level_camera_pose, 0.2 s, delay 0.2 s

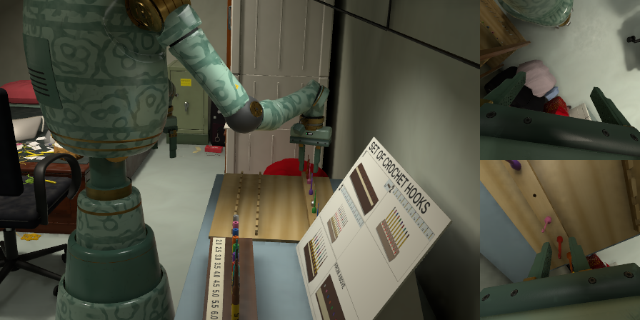R 211 502 1483, 0 100 1, -95 0 31, 30. L -247 546 1762, 0 100 0, -62 0 78, 110. Base. Camera 566, 1 31 95, 100 -2 0
R553626621500600501405500531030 L438636690500600500438500578110 B500500500

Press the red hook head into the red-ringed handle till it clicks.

R553627620
